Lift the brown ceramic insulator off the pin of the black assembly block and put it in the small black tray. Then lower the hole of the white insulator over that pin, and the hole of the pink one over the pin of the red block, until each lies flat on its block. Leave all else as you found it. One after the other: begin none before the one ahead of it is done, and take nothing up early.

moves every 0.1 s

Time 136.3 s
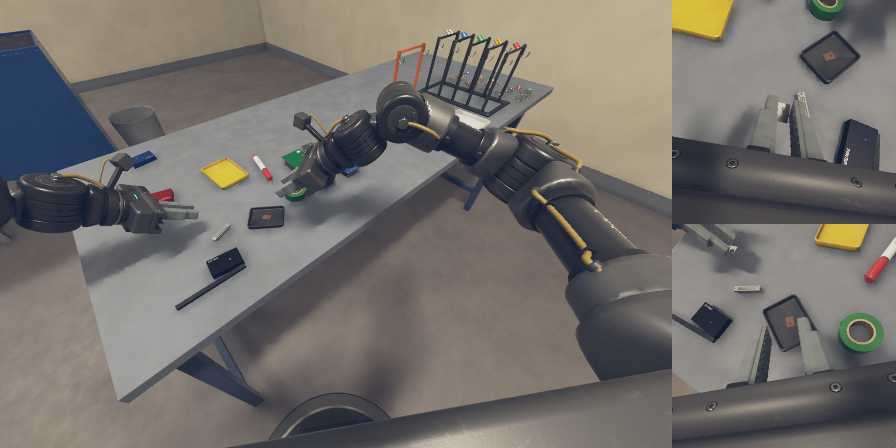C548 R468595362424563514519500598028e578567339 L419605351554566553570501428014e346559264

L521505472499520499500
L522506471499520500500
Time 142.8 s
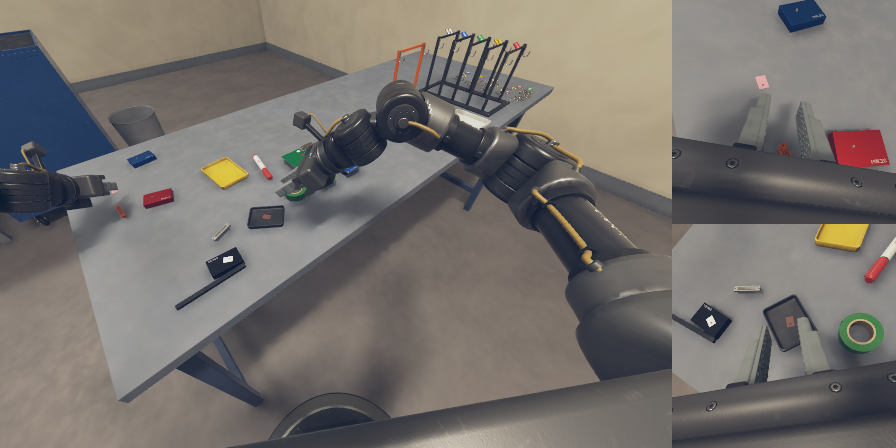C548 R468595362424564514519500598028e578566339 L347611380481562576597500525028e347562266

L481513510500491501500
L491508505500495501500
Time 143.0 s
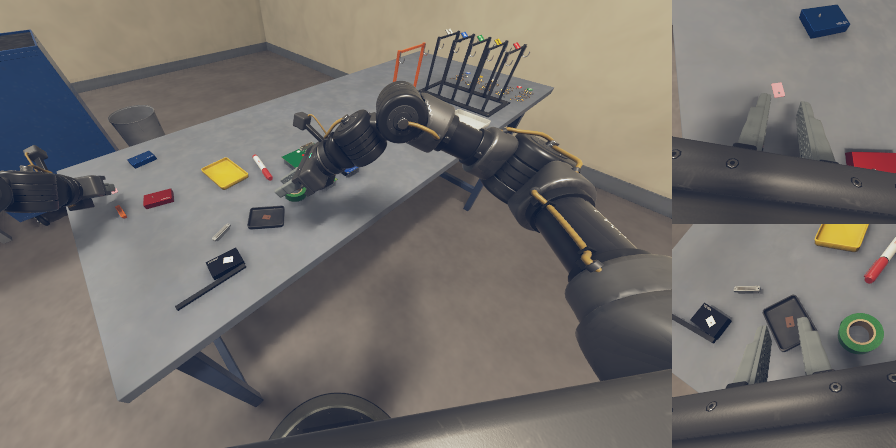C548 R468595362424564514519500598028e578566339 L342614383475562575595500532028e349563269

hold
hold
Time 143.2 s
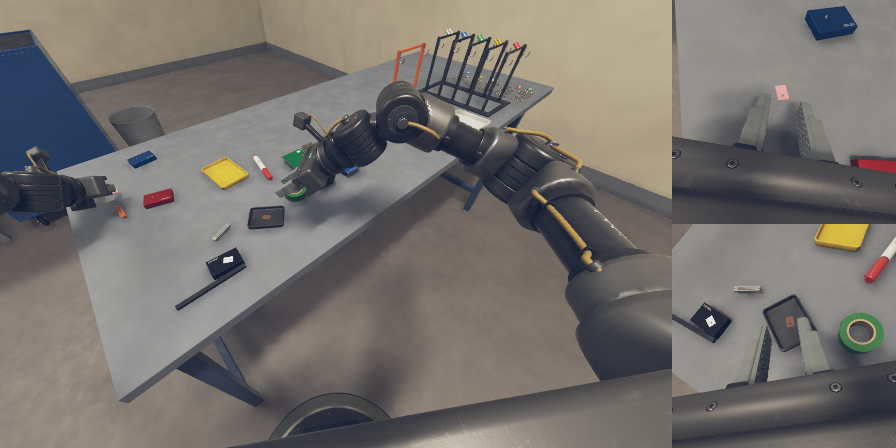C548 R468595362424564514519500598028e578566339 L341615383474562574594500533028e349564270

hold
hold
L497503506
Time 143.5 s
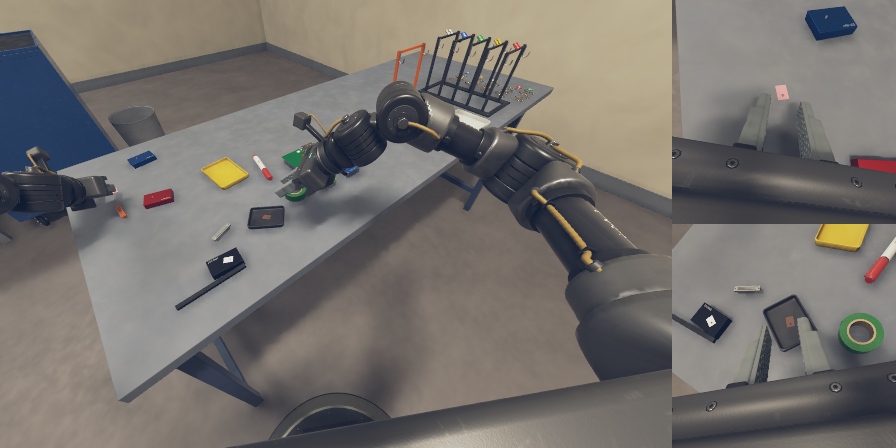C548 R468595362424563514519500598028e578566339 L341615383474562574594500533028e349564270

L495507513500501500500
L494511518
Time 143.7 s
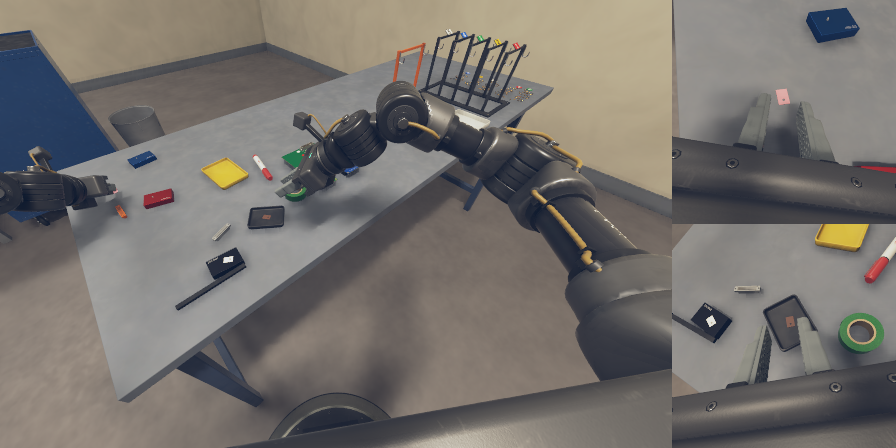C548 R468595362424563514519500598028e578566340 L340616386474562574594500533028e350564272

L494512518500501500500
L495511514
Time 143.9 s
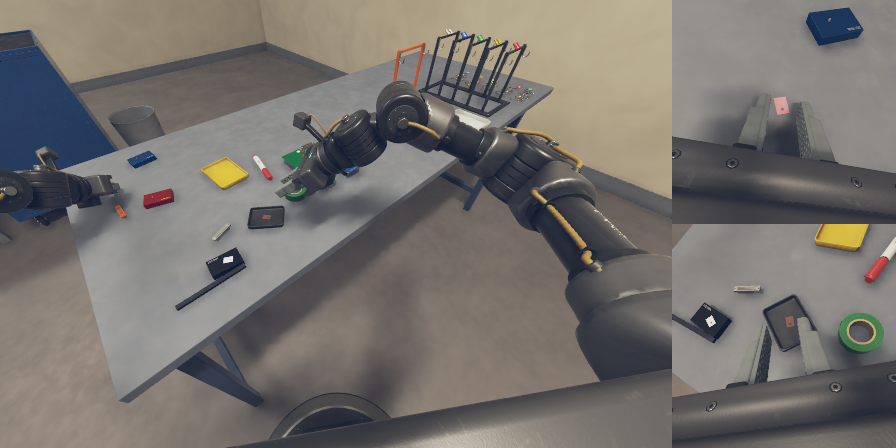C548 R468595362424564514519500598028e578566339 L339619389475562574595500532028e353566275

L497509508
L498505503
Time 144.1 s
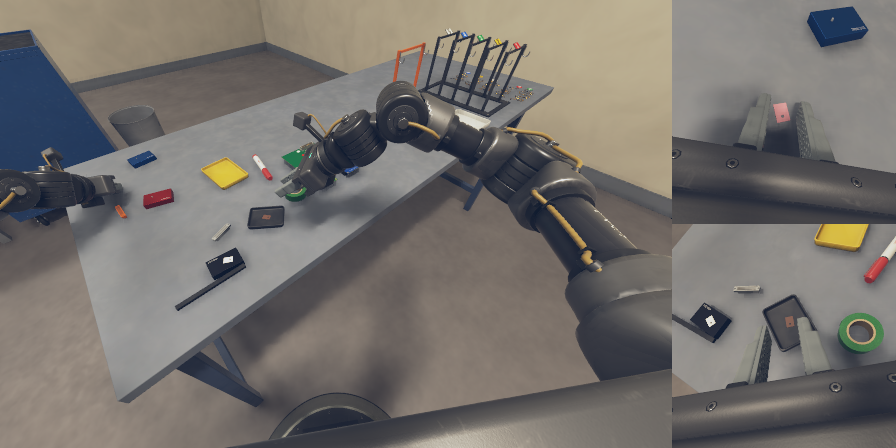C548 R468595362424564514519500598028e578566339 L338621391475562575595500532028e354567277

hold
hold
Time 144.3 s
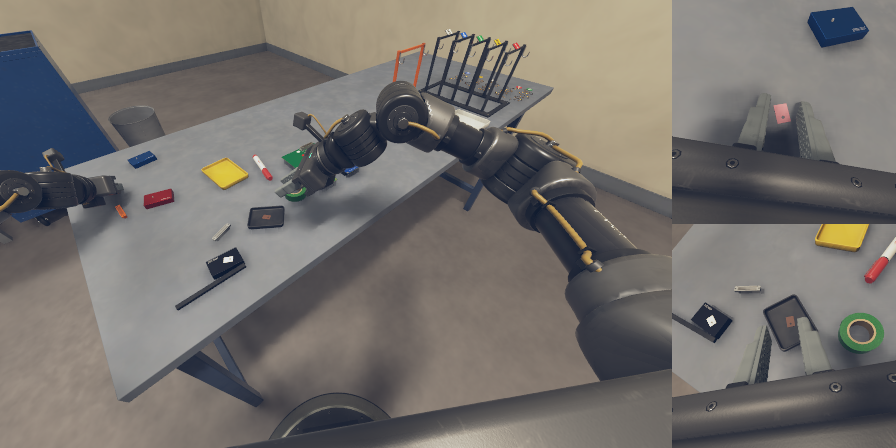C548 R468595362424563514519500598028e578566340 L338621392475561575595500532028e354567278

hold
L500502501500500500485
hold
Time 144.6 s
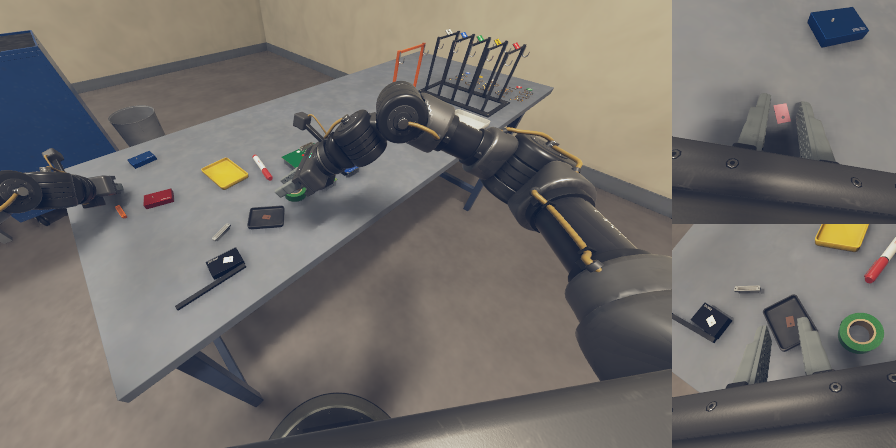C548 R468595362424563514519500598028e578566340 L338621392475561575595500532028e354567278

hold
hold
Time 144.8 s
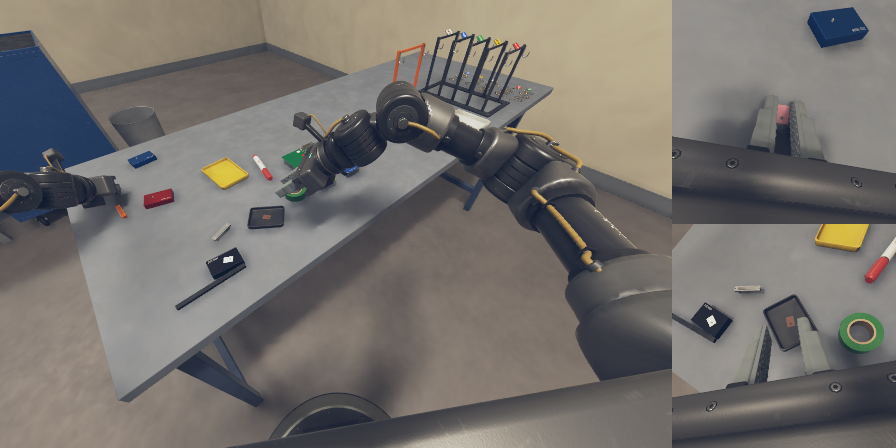C548 R468595362424563514519500598028e578566340 L338621392475561575595500532014e354567278

L500502500500500500497
hold
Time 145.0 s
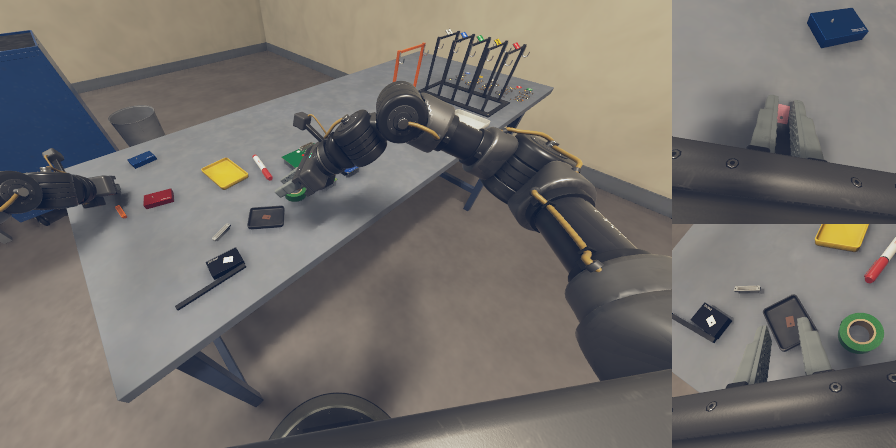C548 R468595362424563514519500598028e578566339 L338621392475561575595500532014e354567278

hold
L500502500499500500496
L500502500499500500509
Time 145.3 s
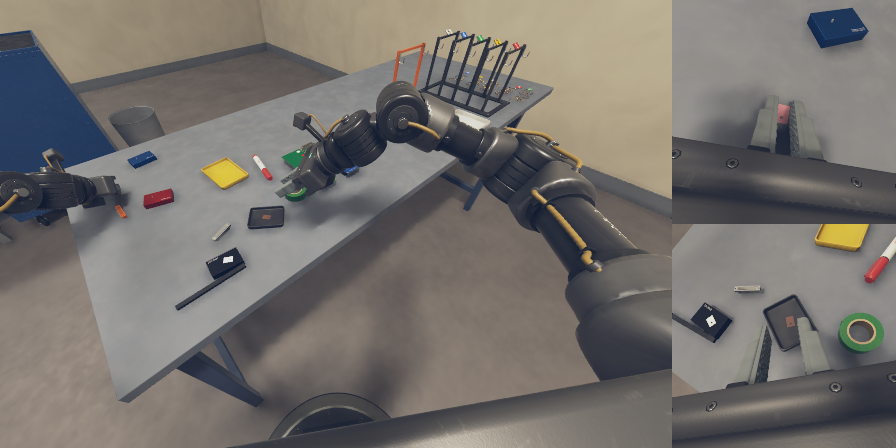C548 R468595362424563514519500598028e578566340 L338621392475561575595500532013e354567278

hold
hold
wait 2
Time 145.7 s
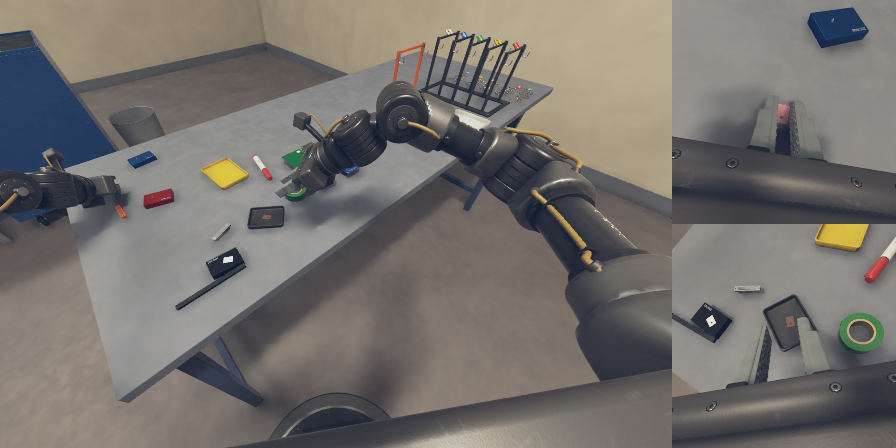C548 R468595362424563514519500598028e578566340 L338621392475561575595500532014e354567278

L501493500
L504483498500501500500
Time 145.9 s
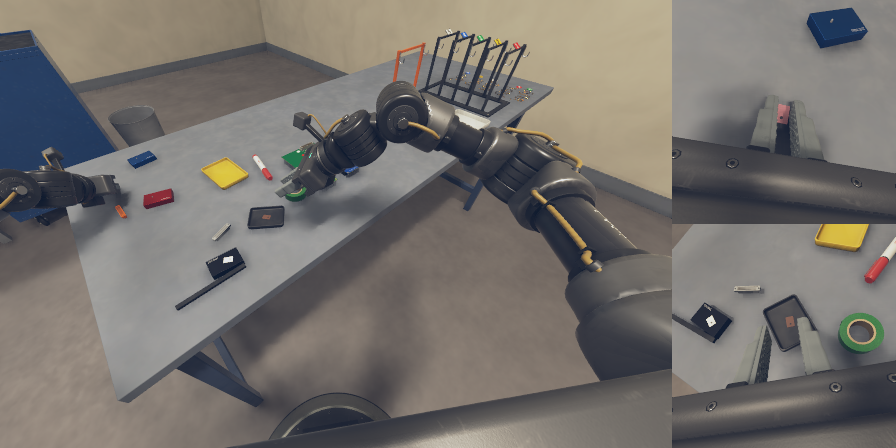C548 R468595362424564514519500598028e578566339 L338619392475561575595500532014e354567278

L511470495500502500500
L520465490500503500500
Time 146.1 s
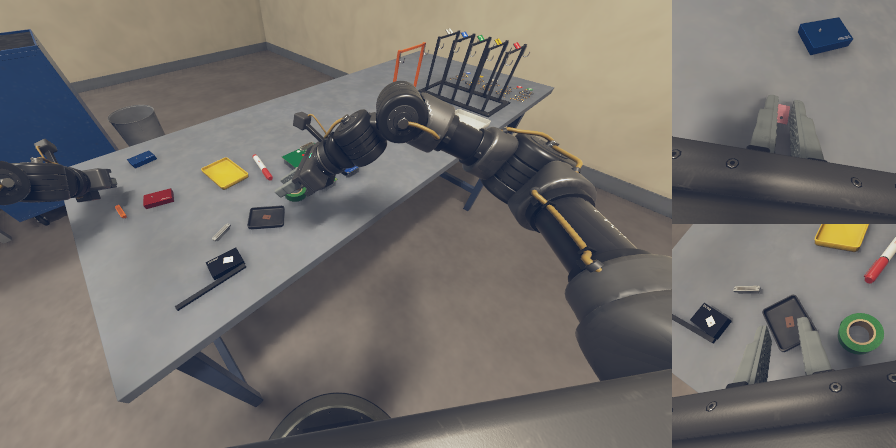C548 R468595362424564514519500598028e578566339 L341613390476561575595500530014e353564276

L532469485500504500500
L541481481500506500500
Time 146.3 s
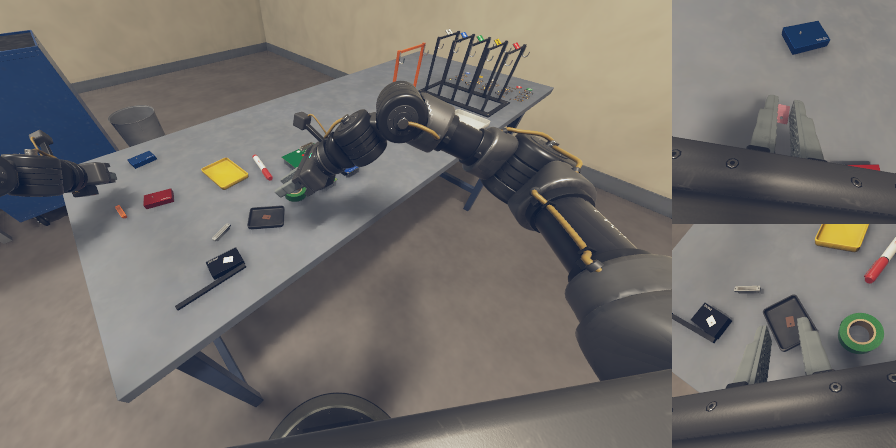C548 R468595362424563514519500598028e578566340 L346608388477561576596500528014e351561274

L548494478500507499500
L548503477500507499500
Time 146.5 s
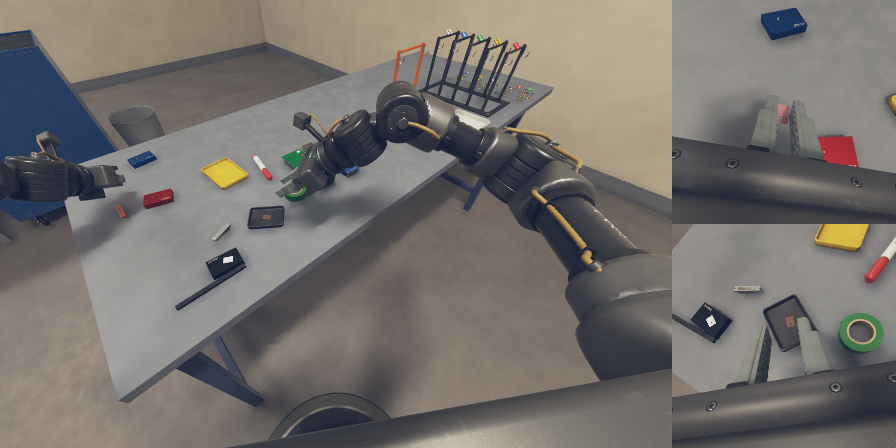C548 R468595362424563514519500598028e578566339 L358606382482561577597500523014e349561270

L545512479500507500500
L539518482499506500500
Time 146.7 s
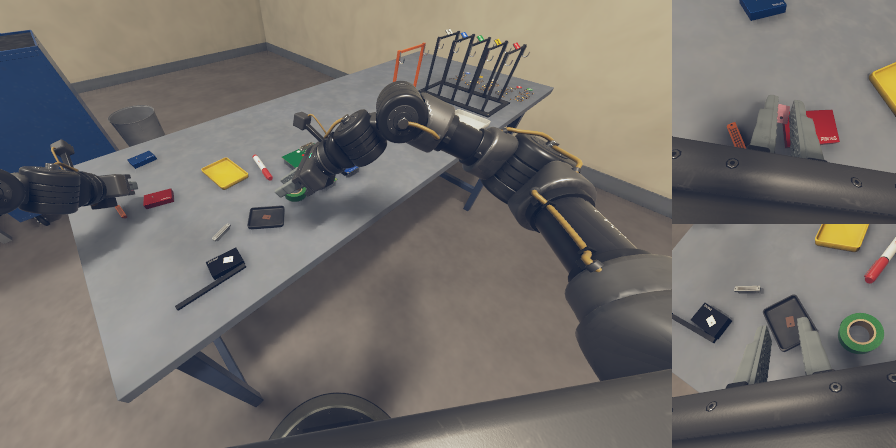C548 R468595362424563514519500598028e578566340 L367609378485561578598500518014e348562268

L529518487499504499500
L520514491500503499500
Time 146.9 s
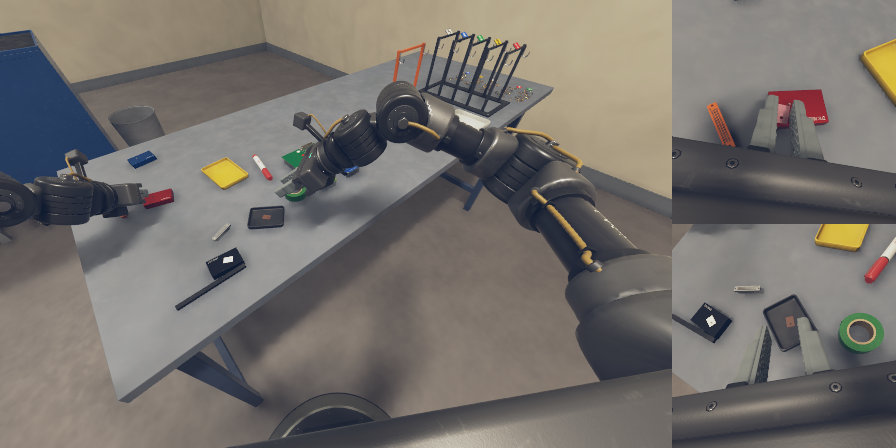C548 R468595362424563514519500598028e578566339 L371612376487562578599500516014e348564267

L510507495
hold
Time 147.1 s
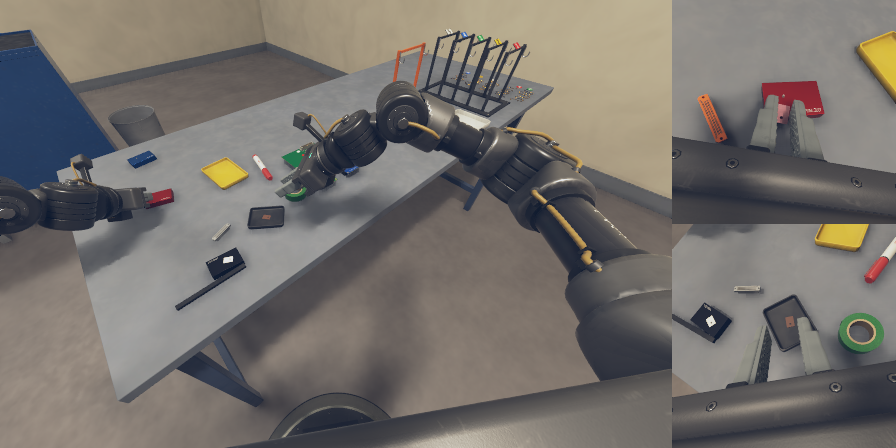C548 R468595362424563514519500598028e578566339 L374614375489561578599499515014e348565267

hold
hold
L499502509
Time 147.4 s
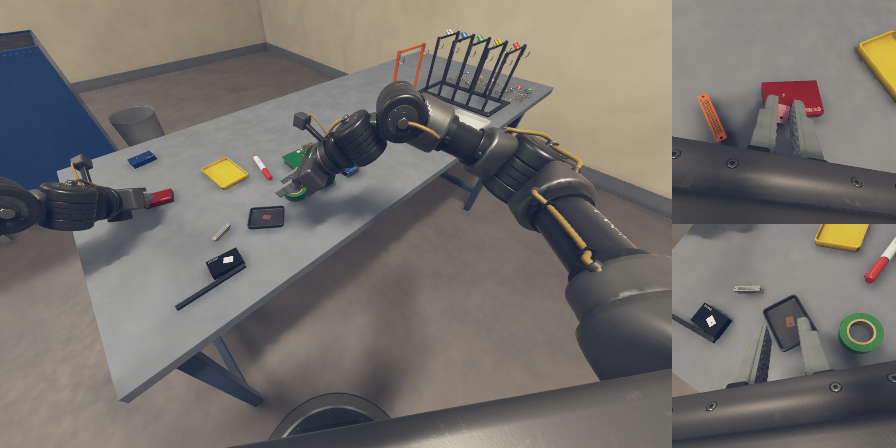C548 R468595362424563514519500598028e578566339 L374614375489561578599499515014e348565267

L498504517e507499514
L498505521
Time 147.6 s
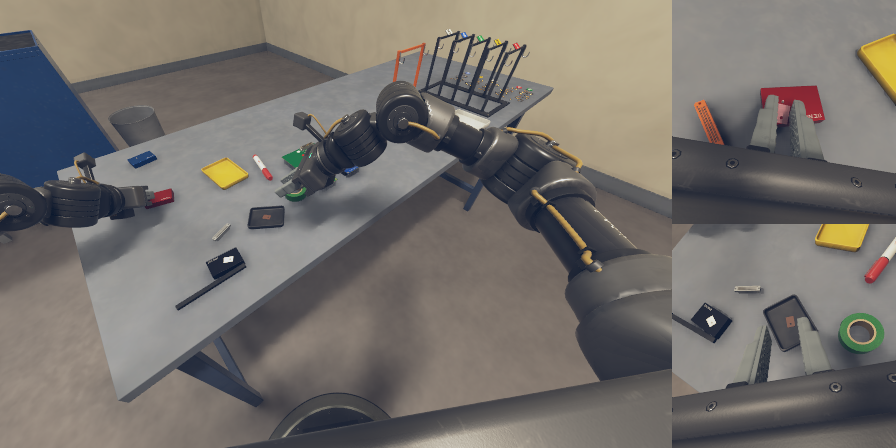C548 R468595362424563514519500598028e578566340 L373615378489561578599499515014e349565269

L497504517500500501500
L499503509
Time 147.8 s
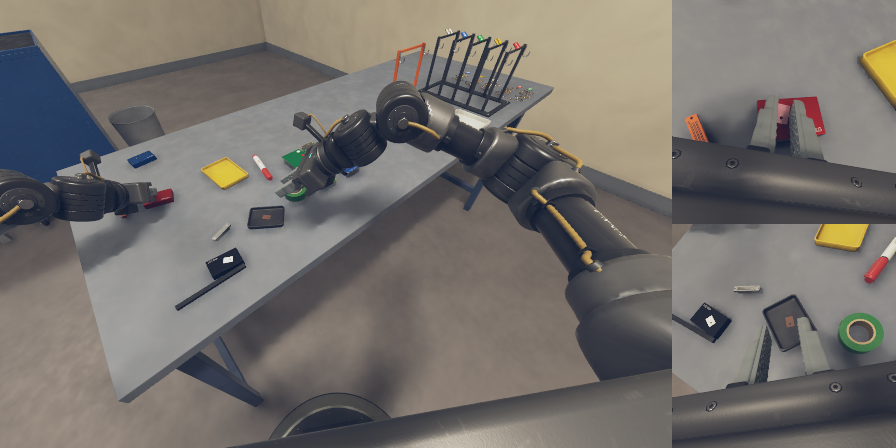C548 R468595362424564514519500598028e578566339 L373616382489561578599500515014e351565272

hold
L500500500
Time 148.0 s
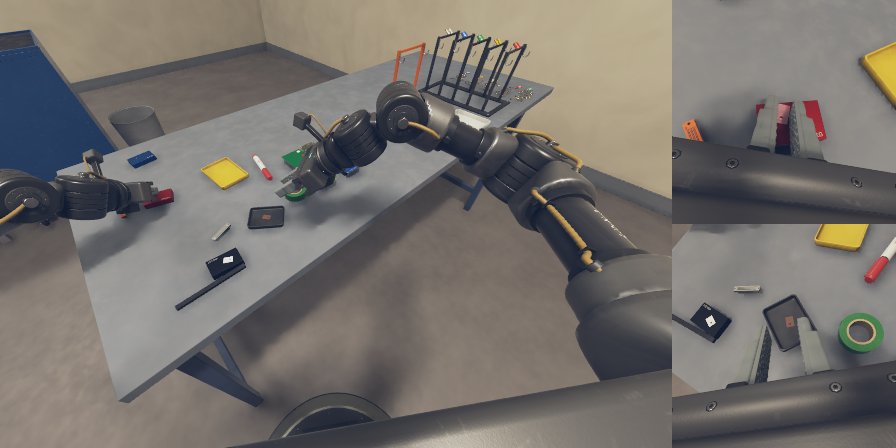C548 R468595362424563514519500598028e578566339 L373616383488561578599500515014e351565273

hold
hold
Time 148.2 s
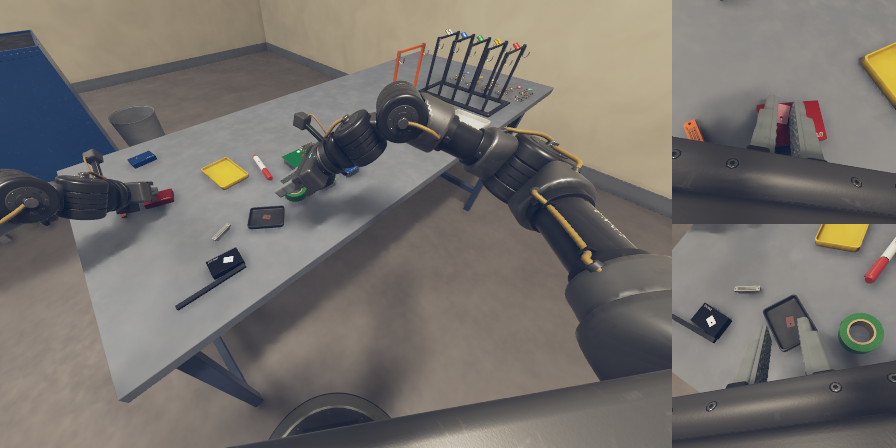C548 R468595362424563514519500598028e578566339 L373616383488561578599500515014e351565273

hold
L500501499
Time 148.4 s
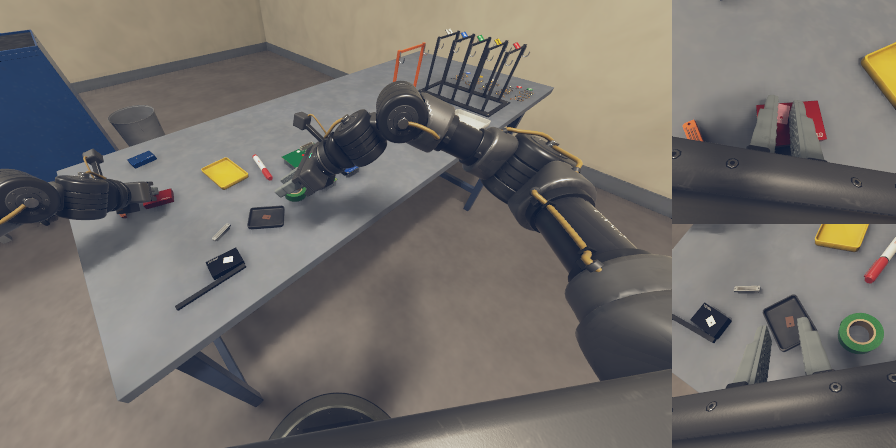C548 R468595362424563514519500598028e578566339 L373616383488561578599500515014e351565273

L500503499
L500503500
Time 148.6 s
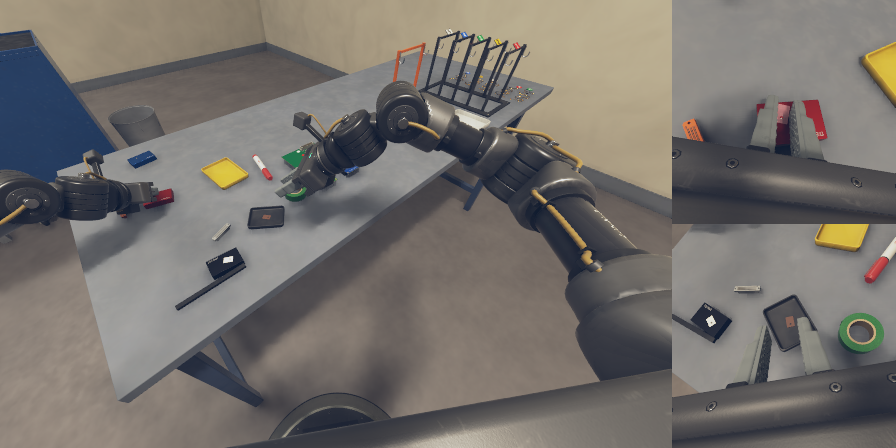C548 R468595362424563514519500598028e578566339 L373617383488561578599500515014e351565273

L500502500
hold
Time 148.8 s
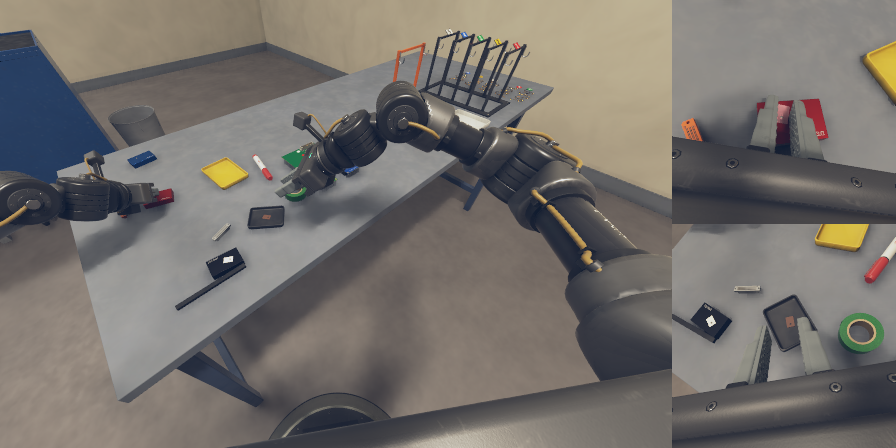C548 R468595362424563514519500598028e578566339 L373617383488561578599500515014e351566273

hold
L500500500500500500514
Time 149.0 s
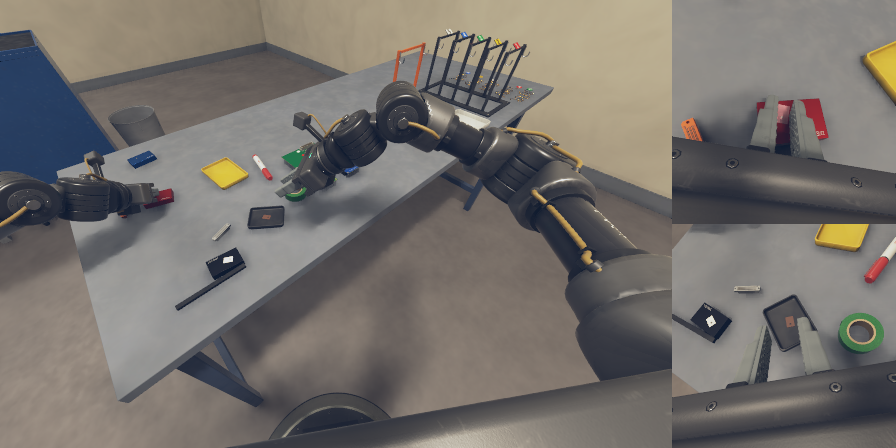C548 R468595362424563514519500598028e578566339 L372617383488561578599500515014e351566273

hold
hold
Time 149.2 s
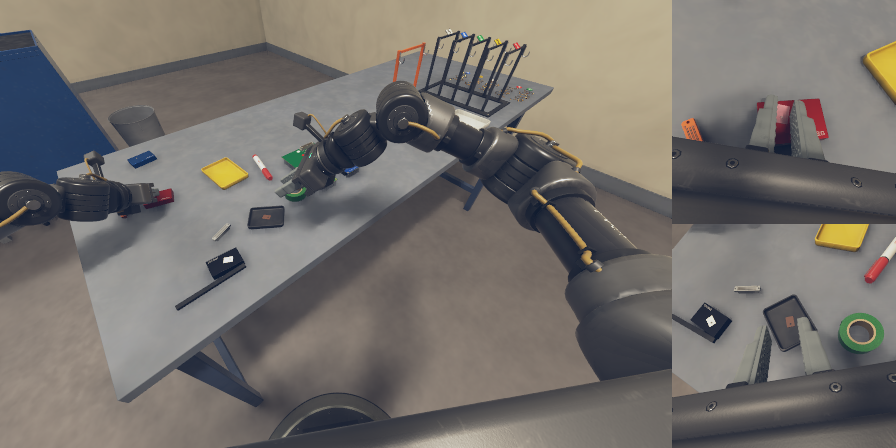C548 R468595362424563514519500598028e578566339 L372617383488561578599500515022e351566273

hold
hold
hold
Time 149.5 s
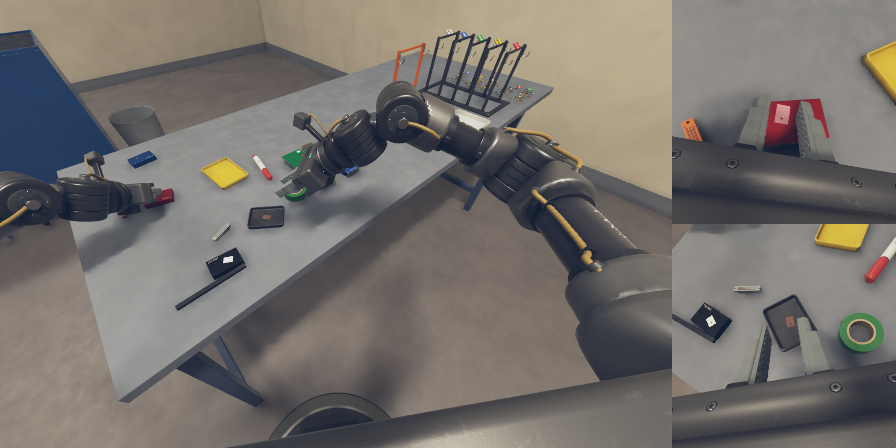C548 R468595362424563514519500598028e578566339 L372617383488561578599500515028e351566273

L501490497
L502479492
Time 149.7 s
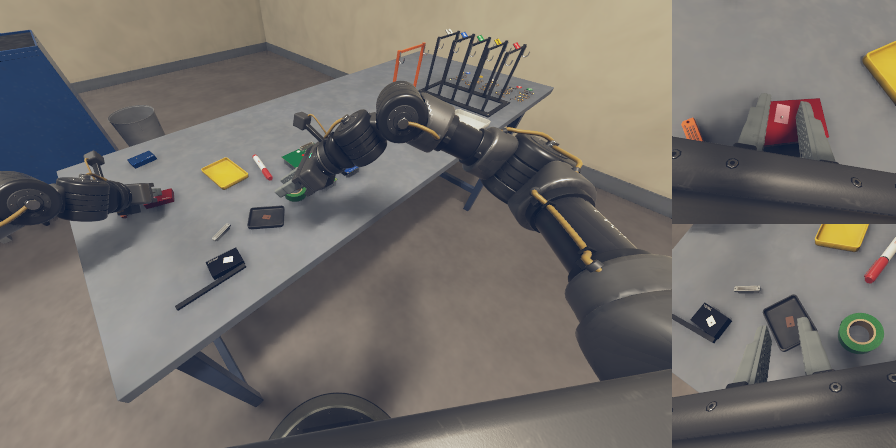C548 R468595362424564514519500598028e578566339 L373616383488561578599500515028e351565272

L503468480
L504464468
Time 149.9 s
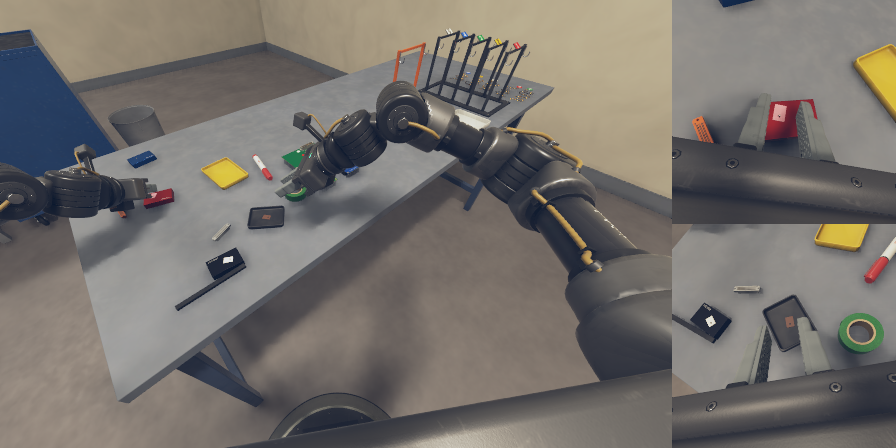C548 R468595362424563514519501598028e578566339 L373610379488561578599500515028e349562270

L505462461
L505465462
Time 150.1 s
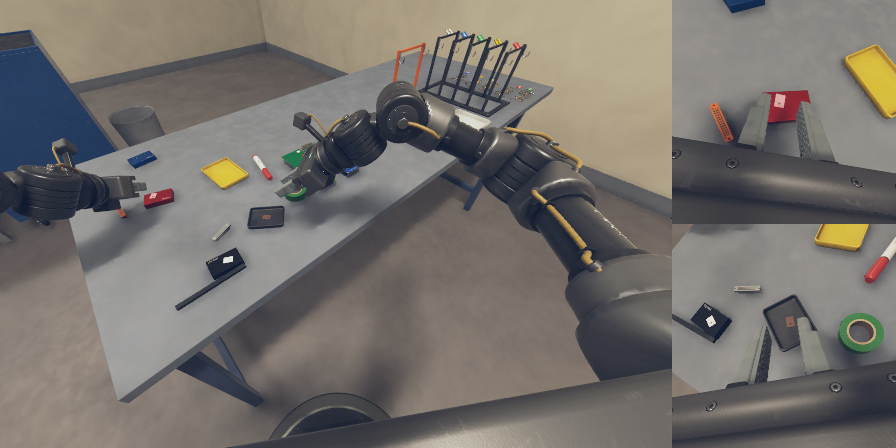C548 R468595362424563514519500598028e578566339 L374602371488561578599500515028e346559265

L505472471
L504481480
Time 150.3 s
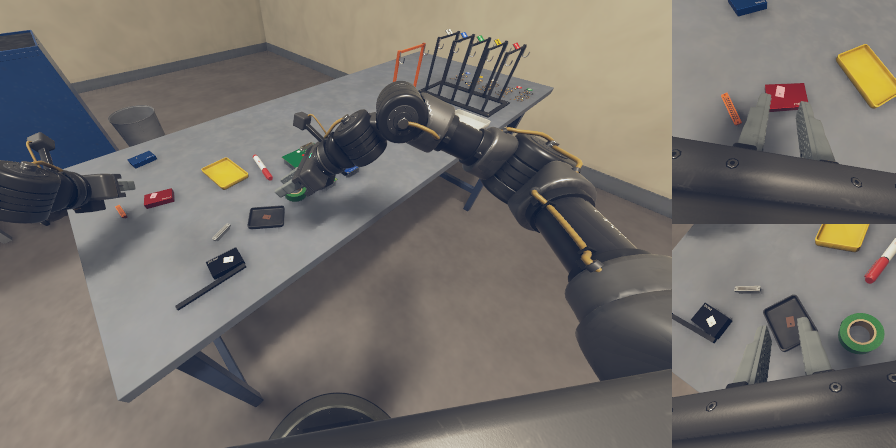C548 R468595362424563514519500598028e578566340 L375596365488561579599500515028e345556261

L502490490
hold
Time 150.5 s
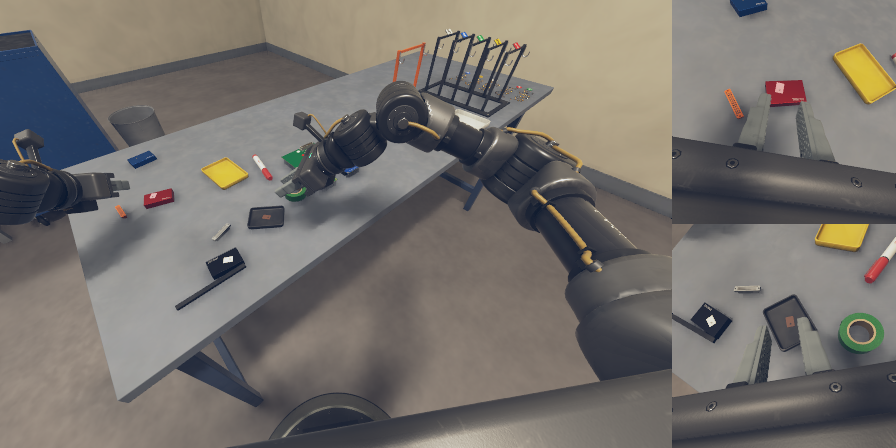C548 R468595362424563514519500598028e578566339 L376594362488561578599500515028e344554260

hold
hold
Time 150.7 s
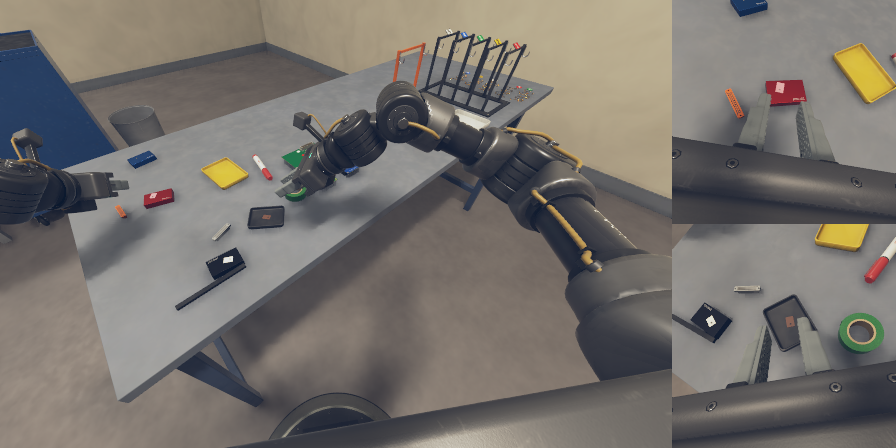C548 R468595362424563514519500598028e578566339 L376593362488561578599500515028e344554260

hold
hold
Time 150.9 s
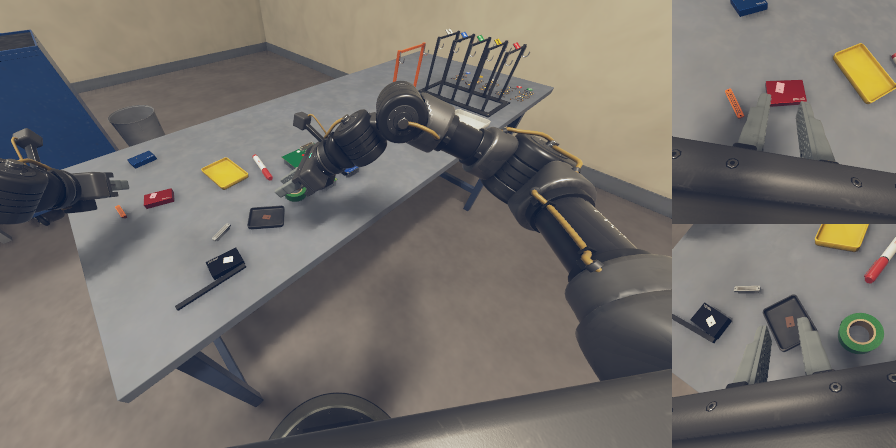C548 R468595362424563514519500598028e578566339 L376593362488561578599500515028e344554260

hold
hold
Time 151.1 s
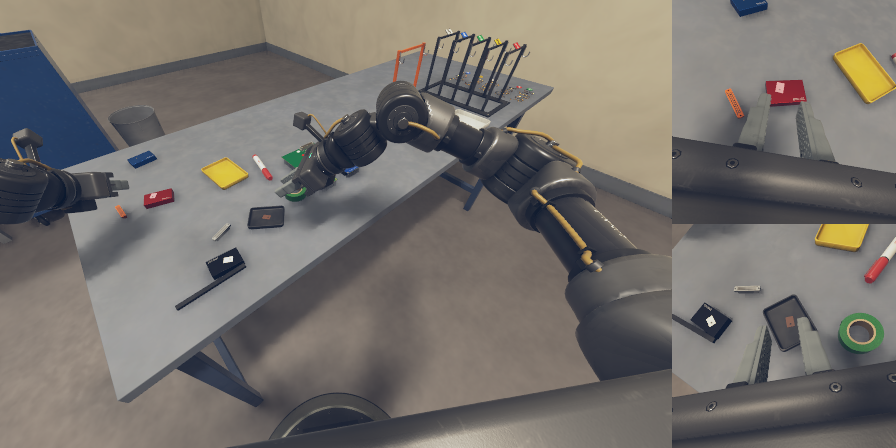C548 R468595362424563514519500598028e578566339 L376593362488561578599500515028e344554260

hold
hold
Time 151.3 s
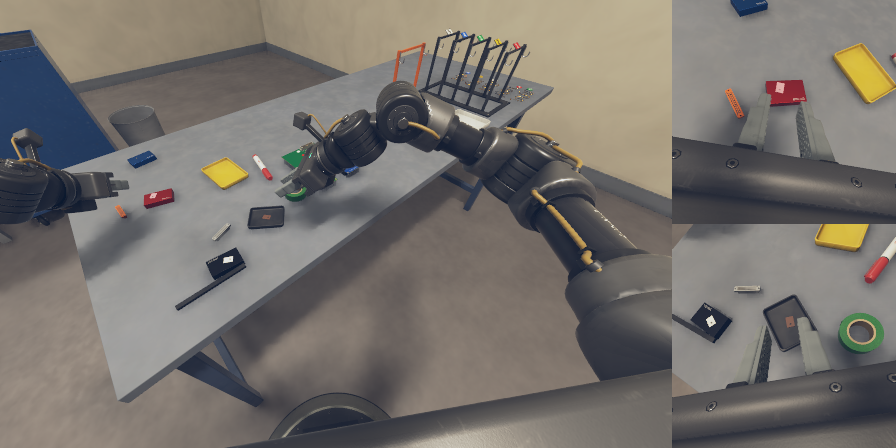C548 R468595362424563514519500598028e578566339 L376593362488561578599500515028e344554260

done
